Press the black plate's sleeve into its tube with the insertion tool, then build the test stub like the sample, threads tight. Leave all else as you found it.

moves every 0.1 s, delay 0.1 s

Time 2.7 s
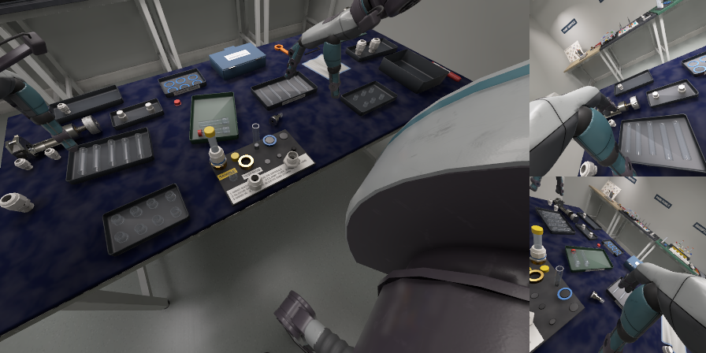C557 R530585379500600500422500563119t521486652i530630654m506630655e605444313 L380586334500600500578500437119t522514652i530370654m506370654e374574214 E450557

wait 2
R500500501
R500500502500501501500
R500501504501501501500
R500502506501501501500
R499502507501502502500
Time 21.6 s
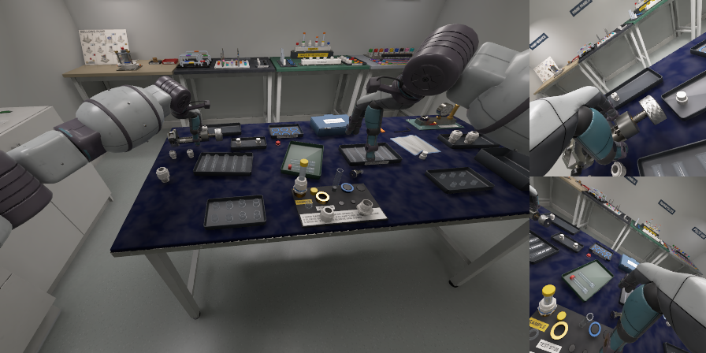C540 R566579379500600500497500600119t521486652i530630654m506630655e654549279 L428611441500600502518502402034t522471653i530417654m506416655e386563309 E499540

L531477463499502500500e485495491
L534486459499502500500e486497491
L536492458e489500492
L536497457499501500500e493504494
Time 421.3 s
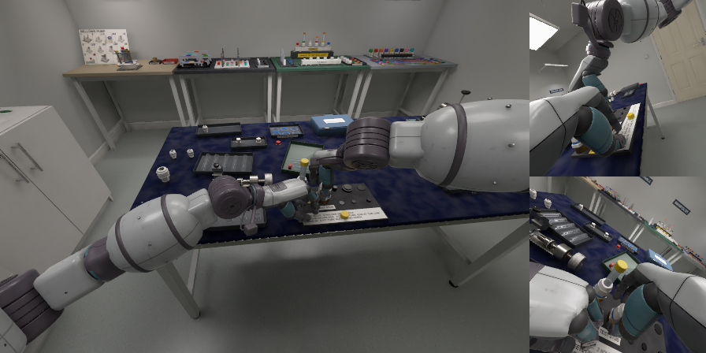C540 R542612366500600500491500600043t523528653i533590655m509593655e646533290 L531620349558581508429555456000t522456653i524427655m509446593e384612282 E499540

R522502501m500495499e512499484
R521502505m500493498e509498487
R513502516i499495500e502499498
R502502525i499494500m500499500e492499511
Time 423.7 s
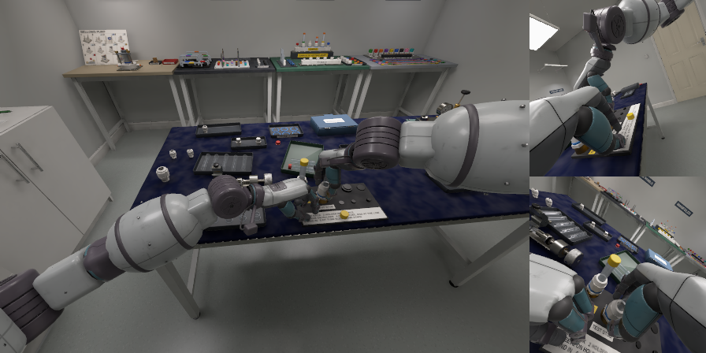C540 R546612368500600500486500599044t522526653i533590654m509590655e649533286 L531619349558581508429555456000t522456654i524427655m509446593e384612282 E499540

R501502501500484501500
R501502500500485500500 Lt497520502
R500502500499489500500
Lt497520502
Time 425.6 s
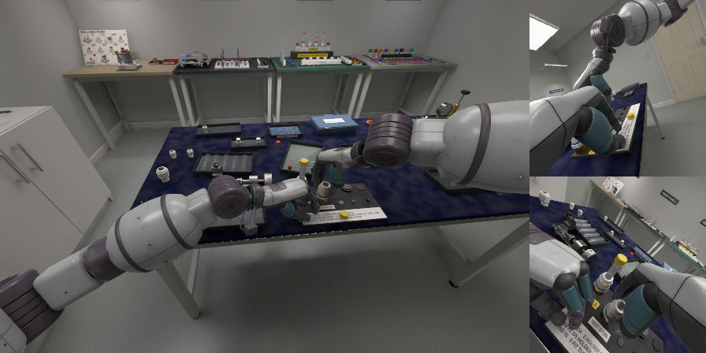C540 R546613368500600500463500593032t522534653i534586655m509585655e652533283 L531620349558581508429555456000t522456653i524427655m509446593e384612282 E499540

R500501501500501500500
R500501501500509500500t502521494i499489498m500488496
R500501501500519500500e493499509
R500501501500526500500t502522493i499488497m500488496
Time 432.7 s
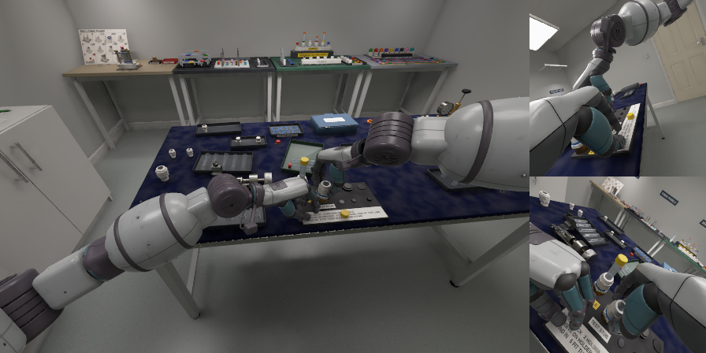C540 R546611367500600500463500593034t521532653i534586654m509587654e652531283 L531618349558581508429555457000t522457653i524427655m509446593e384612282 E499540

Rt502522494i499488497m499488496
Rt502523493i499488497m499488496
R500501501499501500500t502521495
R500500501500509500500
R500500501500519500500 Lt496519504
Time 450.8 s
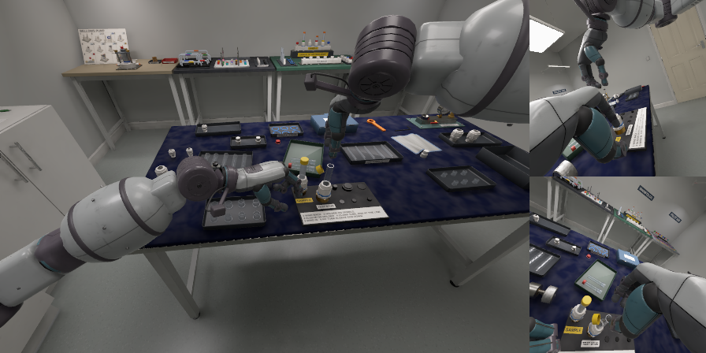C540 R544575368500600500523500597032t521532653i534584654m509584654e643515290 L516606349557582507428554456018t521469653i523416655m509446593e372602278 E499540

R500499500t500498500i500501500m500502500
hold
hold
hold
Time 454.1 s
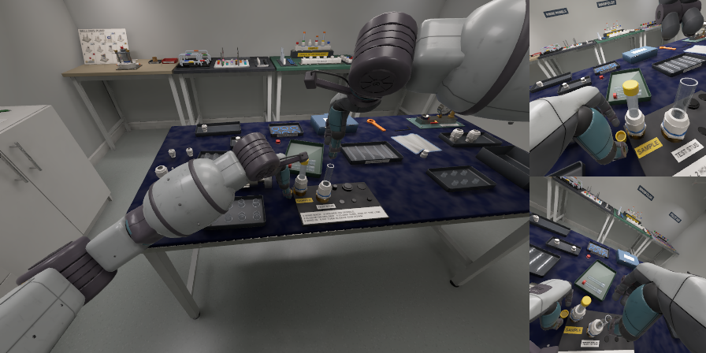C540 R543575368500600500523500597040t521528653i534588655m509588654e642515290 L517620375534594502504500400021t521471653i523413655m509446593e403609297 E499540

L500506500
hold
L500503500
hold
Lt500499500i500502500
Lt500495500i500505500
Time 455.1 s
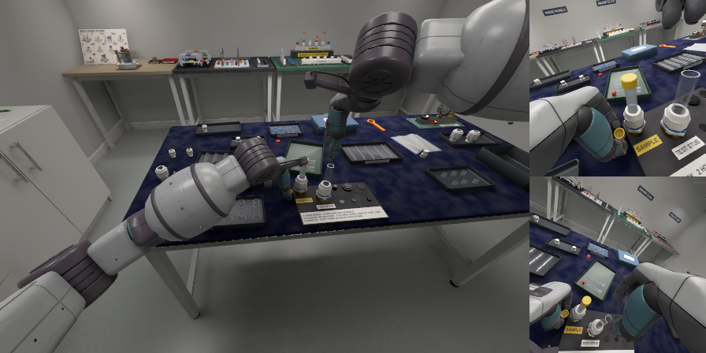C540 R544575368500600500523500597040t521528653i534588655m509588654e642515290 L517622375534594501504500400011t522465653i524421655m509446593e403610297 E499540

L500502501t499498499i500503499
Lt499495498i501508498m500500497
L500501500t500489496i502511496m500501496
L498497499500501500500
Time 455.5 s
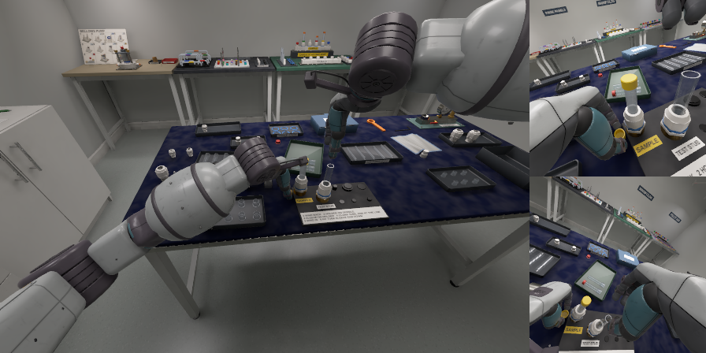C540 R544575368500600500523500597040t521528653i534588655m509588654e642515290 L517622375534594501504500400009t522464654i524423655m509446592e403610297 E499540

L497492497t501489497i502510497m500500496
L496488493500504503500t501494499i501506499m500500496e493489504
L496489490500507505500t501495499i500505499m500500496e492486506
L497491490500507505500i500506499m500500496
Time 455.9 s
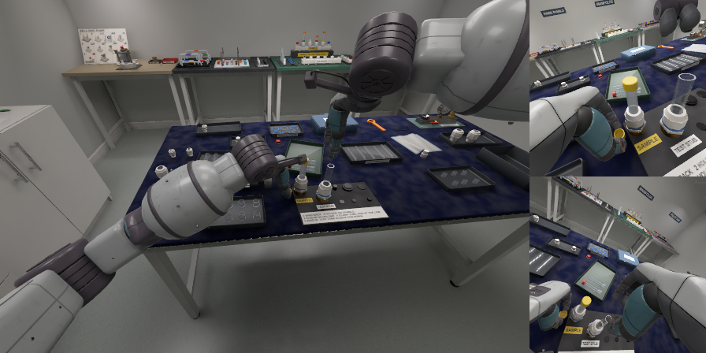C540 R544575368500600500523500597040t521528653i534588655m509588654e642515290 L516620374534594501503500400008t521463653i524424654m509446588e402608297 E499540

L498495491500506505500m500500496
L498496495500504503500m500499497
L499498498500502501500
hold
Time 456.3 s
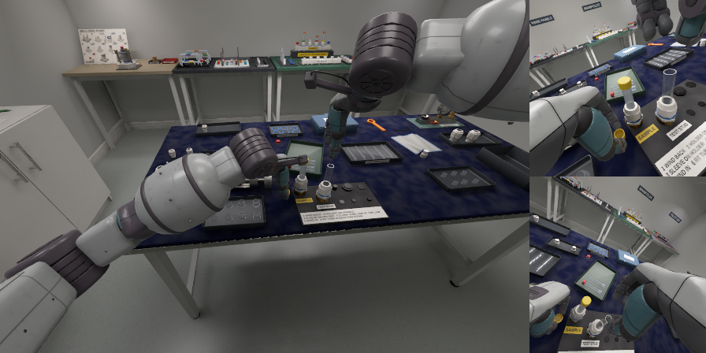C540 R543575368500600500523500597040t521528653i534588655m509588654e642515290 L515616370526597498493500400008t521463653i523423655m509446582e400604299 E499540

hold
hold
L499499496501505505500
L499498491502510510500
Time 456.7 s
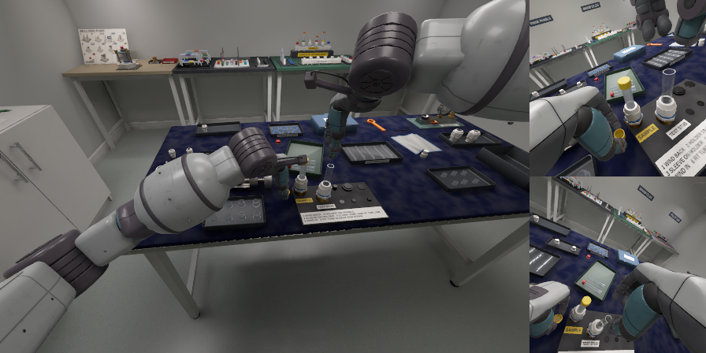C540 R544575368500600500523500597040t521528653i534588655m509588654e642515290 L514616369525597498491500400009t521463653i523423655m509445582e400604299 E499540

L499497487504514513500
L499497484505516516500
L498497483505517517500
L499497483505517518500t502493499i501507498e500477513
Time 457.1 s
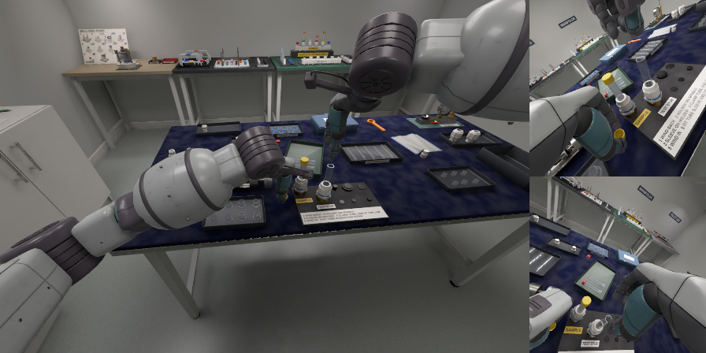C540 R544575368500600500523500597040t521528653i534588655m509588654e642515290 L513616364507600500473502404009t521463653i523423655m509445582e399598302 E499540

L500499484508516518500t502492499i501508498m500500499
L502501486510515518500t502491498i501509497m500499498
L503503486511515518500t501492498i501508498
L502503486512514517500t501491498i501509498m500499498
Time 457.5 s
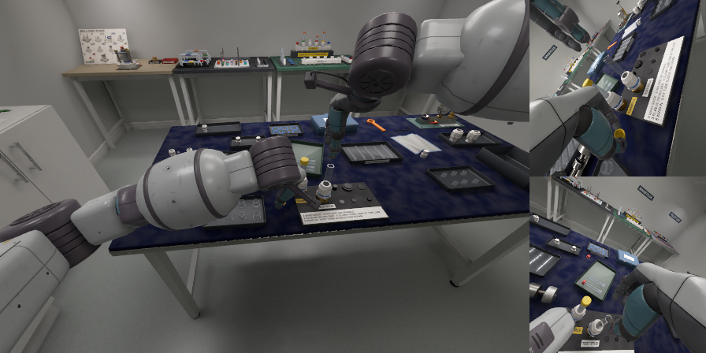C540 R544575368500600500523500597040t521528653i534588655m509588654e642515290 L512615357478596516447502415009t522463653i524424655m509444580e400590307 E499540

L501504487512514517500t501492498i501508498
L502505487512513518500t501491498i501509497e506485510
L502506490514511517500t502490498i502510497
L502507493516510516500t501491498i501509497
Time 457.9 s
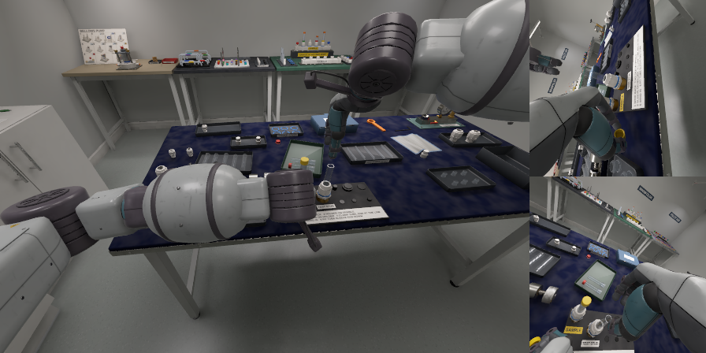C540 R544575368500600500523500597040t521528653i534588655m509588654e642515290 L512616353459582540431501428009t522463653i524424655m509444579e402584311 E499540

L502509495517508516500t501490497i501510497
L501508496517507515500t501488497i501511497
L501507497514506512500e509494506
L501506498510504508500t502488497i502512497e507494505
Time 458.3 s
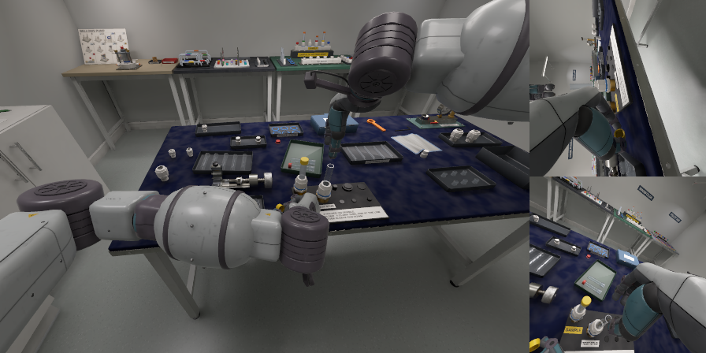C540 R543575368500600500523500597040t521528653i534588655m509588654e642515290 L512619352450561561423500436009t522463653i524424655m509444579e406581314 E499540

L501503500505502504500e504497502
L500502500502501502500t502490498i502510497
Lt501494499i501507498
Lt501495499i501505498m500501501
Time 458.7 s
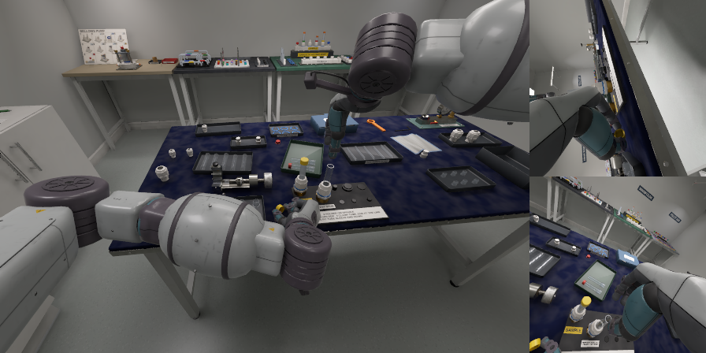C540 R543575368500600500523500597040t521528653i534588655m509588654e642515290 L513620352448550569420500440009t523463653i524424655m509444579e408580315 E499540

Lm500501502
Li500505499
Lm500500502
hold
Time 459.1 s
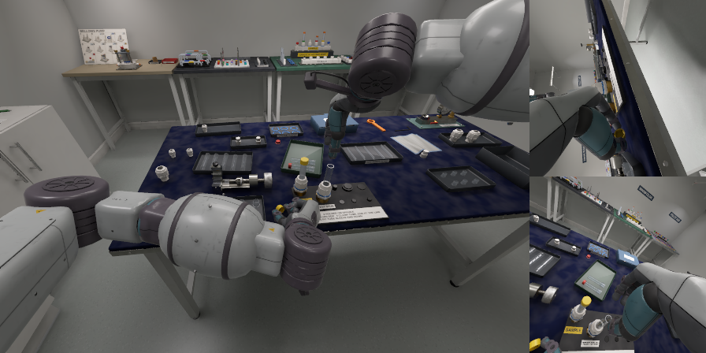C540 R543575368500600500523500597040t521528653i534588655m509588654e642515290 L513620352448550569420500440009t523463653i524423655m509445580e408580315 E499540

hold
L500503500502500501500
L500506499503500502500
L500507499503500503500
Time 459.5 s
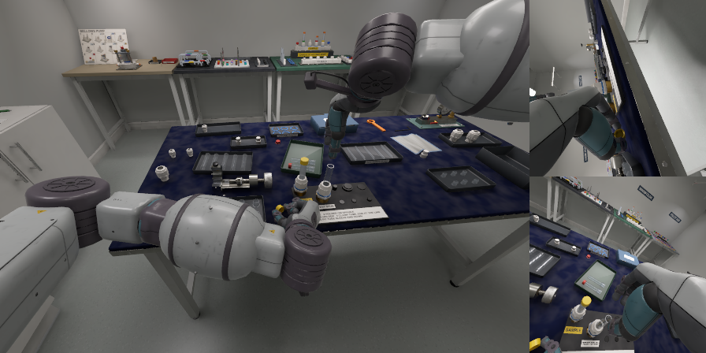C540 R544575368500600500523500597040t521528653i534588655m509588654e642515290 L513621352447548570420500440009t523463653i523423655m509445581e408580315 E499540

L501505500
L501503500501500501500
hold
hold
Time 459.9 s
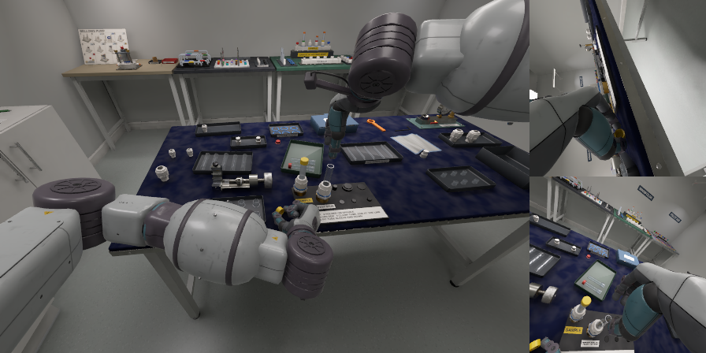C540 R544575368500600500523500597040t521528653i534588655m509588654e642515290 L513623352446545571420500440009t523463653i523423655m509445581e410581315 E499540

Lt501496499i501505499
Lt500499500i500502500
Lt500501500i500499500
hold
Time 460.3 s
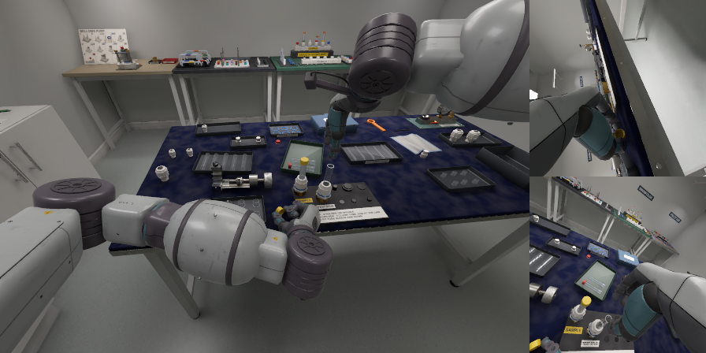C540 R543575368500600500523500597040t521528653i534588655m509588654e642515290 L513623352446545571420500440009t523464653i523423656m509445581e410581316 E499540

Lt500501500i500499500
Lt500501500i500499500
Lt500503500i499497500
Lt500506500i499492499m500500503
Li499493499m500501506
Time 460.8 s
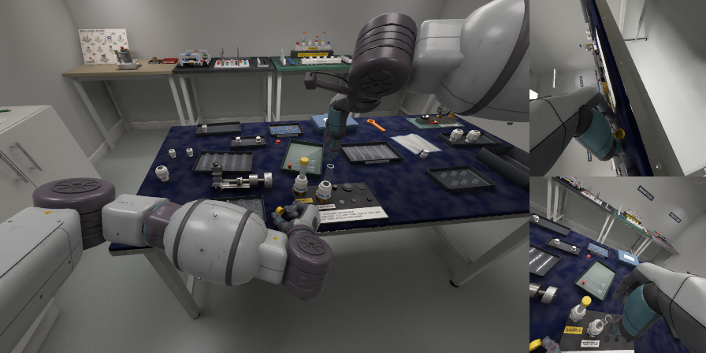C540 R543575368500600500523500597040t521528653i534588655m509588654e642515290 L513623352446545571420500440013t522466653i523421656m509445582e410581315 E499540

Lt499502500m500499505
Li500499500m499499504
Lm499500503
Li500501500m500500503
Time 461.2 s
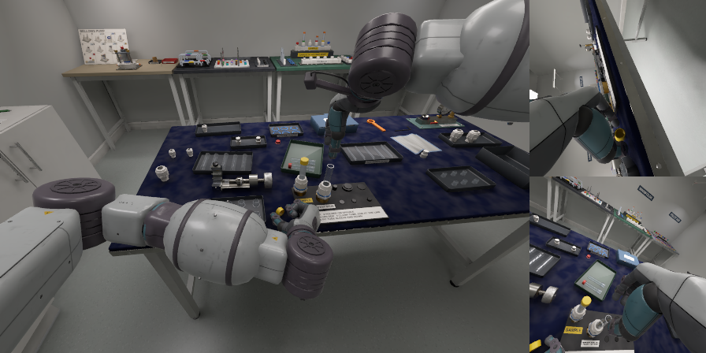C540 R544575368500600500523500597040t521528653i534588655m509588654e642515290 L513623352446545571420500440021t522470654i522414655m509444587e410581315 E499540

hold
Lm500500502
Lm500500502
hold
L500500500499500499500m500501502
L499499502495498496500
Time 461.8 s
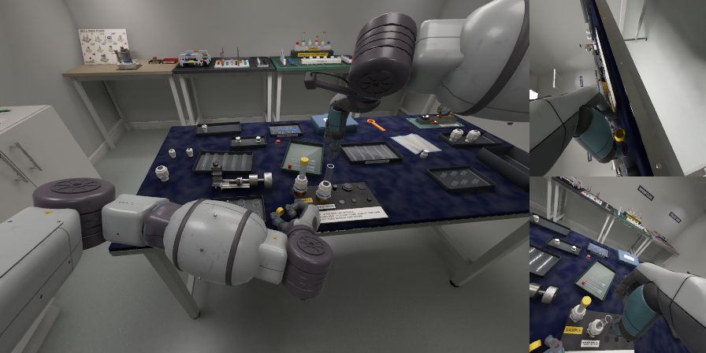C540 R544575368500600500523500597040t521528653i534588655m509588654e642515290 L513623352446545571420500440020t521470654i523414655m509445591e410581315 E499540

L498497503489496492500
L497495504483497487500e481500493
L496495505480499484500e472498490
L495495506478500482500e468499487
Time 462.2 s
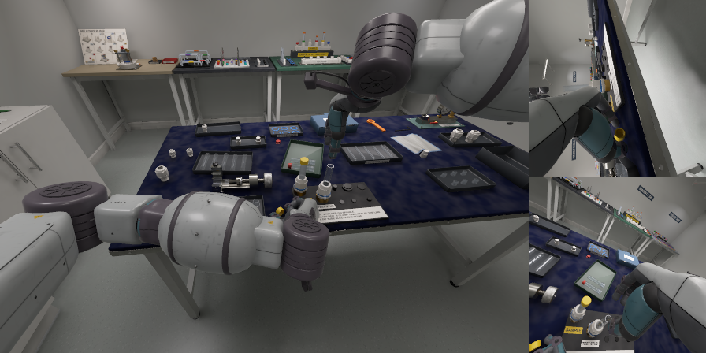C540 R543575368500600500523500597040t521528653i534588655m509588654e642515290 L512622352448558563422500437019t521470654i523414655m509446593e406582314 E499540

L494495506477500481500
L495496506476500481500
L496498506476500481500
L496499505476500481500
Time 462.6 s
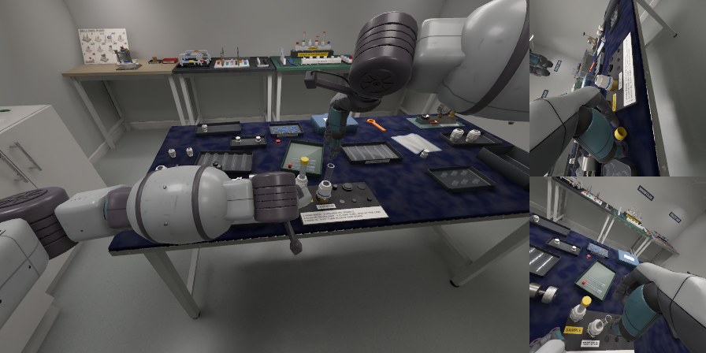C540 R544575368500600500523500597040t521528653i534588655m509588654e643515290 L511621353471589535423499437019t521470654i523415655m509446593e393582308 E499540

L495499505476500481500e477503484
L495500506476500480500e480504484
L495500506476500480500
L496502506477500481500
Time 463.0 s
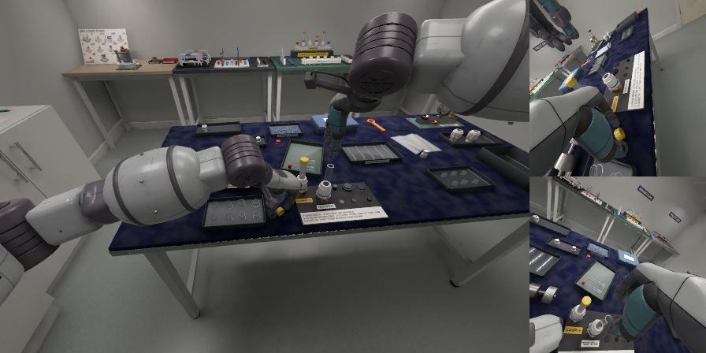C540 R543575368500600501523500597040t521528653i534588655m509588654e642515290 L511621354498600501422499437019t521470654i523415655m509446593e384584301 E499540

L496503506478500482500
L497503505479499483500
L497503504482499485500
L498503503486500489500
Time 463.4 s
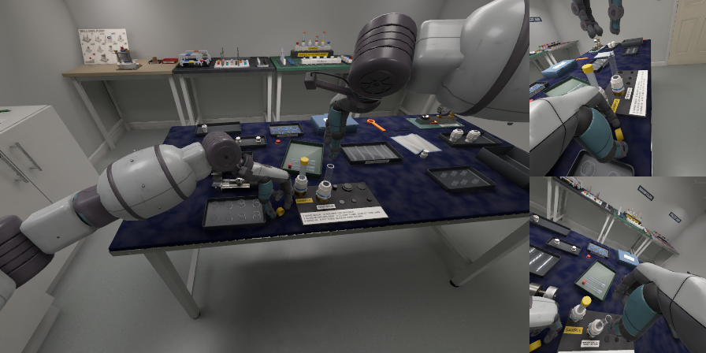C540 R544575368500600500523500597040t521528653i534588655m509588654e642515290 L510622355525592469422500437019t521470654i523415655m509446593e381590296 E499540

L499503501490500492500
L500501500495500496500
L500501500498500499500
hold
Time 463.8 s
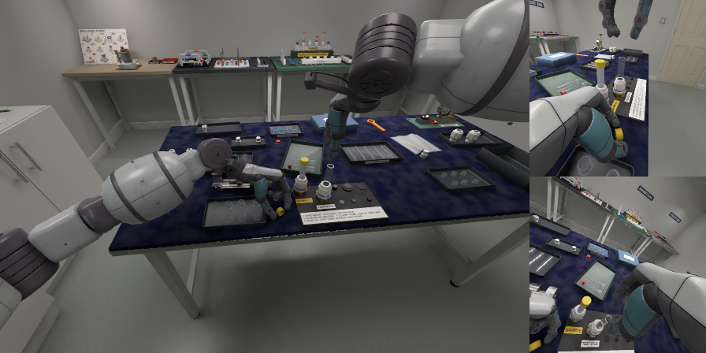C540 R544575368500600500523500597040t521528653i534588655m509588654e642515290 L510622355536582456422500437019t522470653i523415655m509446593e382595293 E499540

hold
hold
L499500501500501500500t500496500i500503500
L498500502500502500500t500492500i501507500
L499500502t500489500i501509500
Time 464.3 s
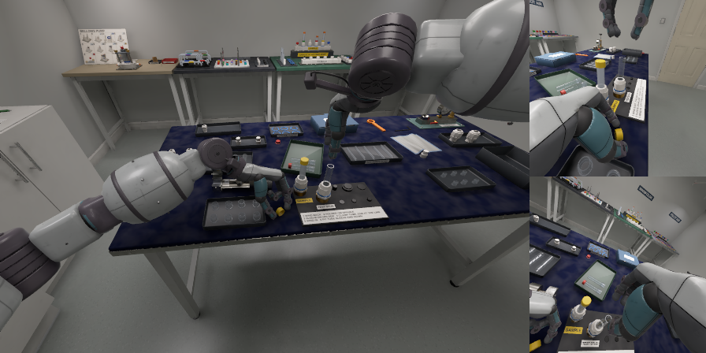C540 R544575368500600500523500597040t521528653i534588655m509588654e642515290 L510622355536582455422500437018t522469653i523415655m509446593e383595294 E499540

Lt500495500i501505500
Lt500500499i500501500
Lt500496498i501504498m500500499
Lt500491497i501508497m500501496
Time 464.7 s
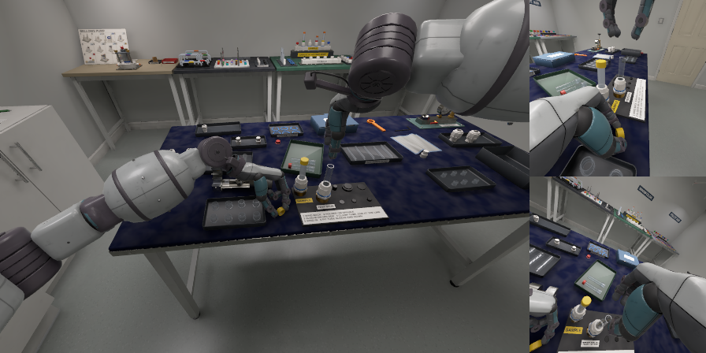C540 R543575368500600500523500597040t521528653i534588655m509588654e642515290 L509622356535582455421500438009t522463654i523421655m509446593e383595294 E499540

Lt500493499i500506499
L500497500502500501500t500495499i500504499m500500496
L500493499505500503500t501496499m500500496
L501491499506500504500m500500496
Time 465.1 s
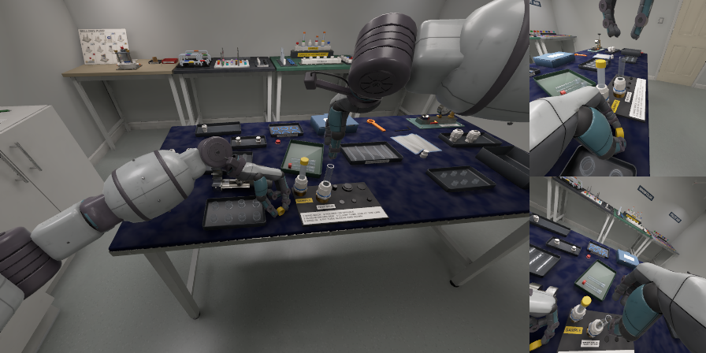C540 R543575368500600500523500597040t521528653i534588655m509588654e642515290 L509622356535583456421500438007t521461653i523422655m509446589e383595294 E499540

L501492499505500504500m500500496
L501495499504500503500
L500497500502500502500m500499497
hold
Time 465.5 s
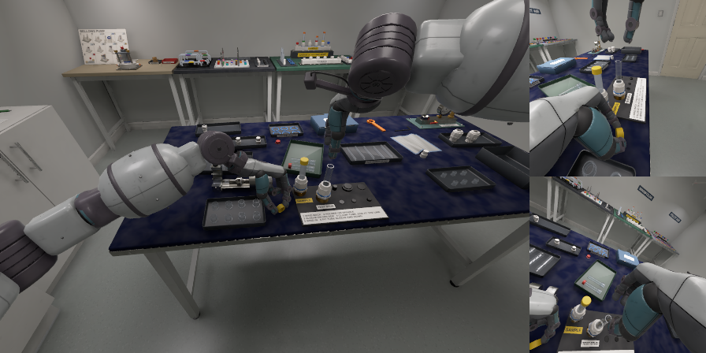C540 R543575368500600500523500597040t521528653i534588655m509588654e642515290 L509619356530587462421500438007t521462653i523422654m509446584e382592295 E499540

hold
hold
L502499498507500505500e498490505
L503498496514500511500
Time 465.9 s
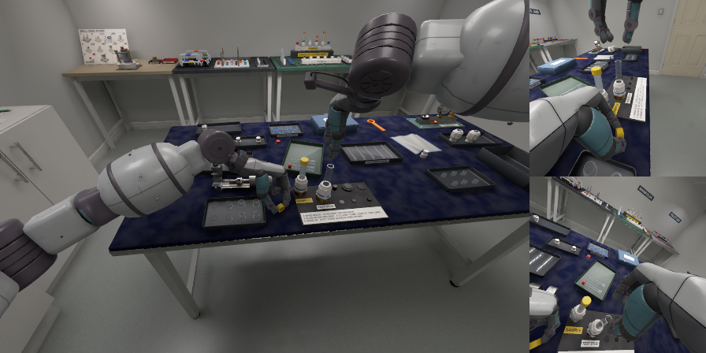C540 R543575368500600500523500597040t521528653i534588655m509588654e642515290 L509618356529588463421500438008t521462653i523422654m509445582e382591296 E499540

L504496495519500515500t501495499
L505496494522500517500t501494499i501506499m500499499
L506498494524500518500t501492498i501507498m500499498
L506499494524500518500t501491498i501508498m500499497
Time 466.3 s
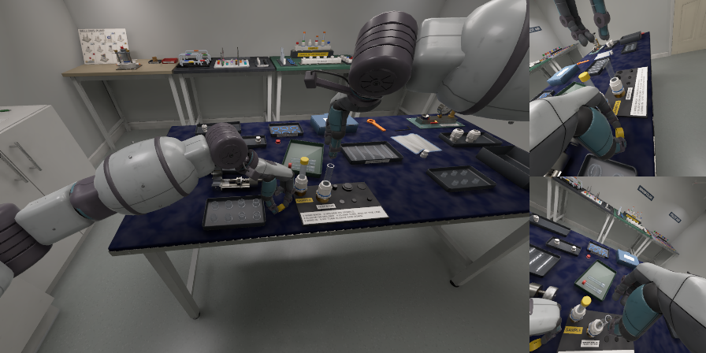C540 R544574368500600500523500597040t521528653i534588655m509588654e642515290 L510618355510599487421500438008t521462653i523422654m509445582e382583300 E499540

L505500494524501518500t501491498i501510498
L505501494524501519500t501489497
L504502494524500519500i502511497e524491517
L504504495524500519500i502511497
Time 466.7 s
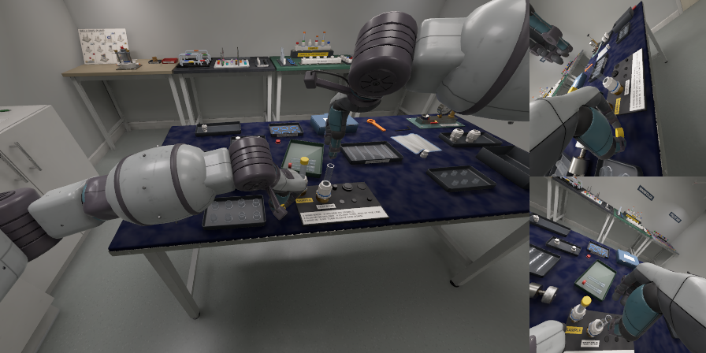C540 R544575368500600500523500597040t521528653i534588655m509588654e642515290 L511617354482596523421500438008t522461653i523422655m509444579e389580306 E499540

L504505496524500519500
L504507495524500518500
L503508496522500517500
L502509497518500515500e526499511
